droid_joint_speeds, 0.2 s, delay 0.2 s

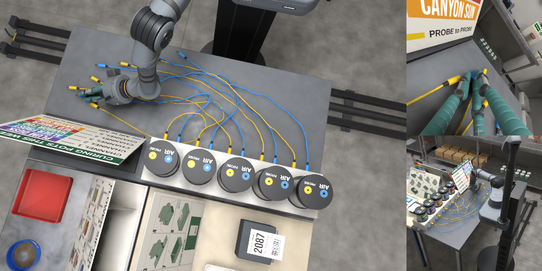R joints 67 -44 89 81 -132 65 -118, 488 -538 20, 11 -86 -50, 6 -50 87, 17. Torso joints 843. Base. Camera 769 -69 1058, -20 -1 -98, -19 98 3

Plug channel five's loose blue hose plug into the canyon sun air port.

[-0.05, -0.05, -0.49, 0.36, 0.43, -0.12, 0.20, 1.00, 0.001, 0.000, 0.000, 0.00]
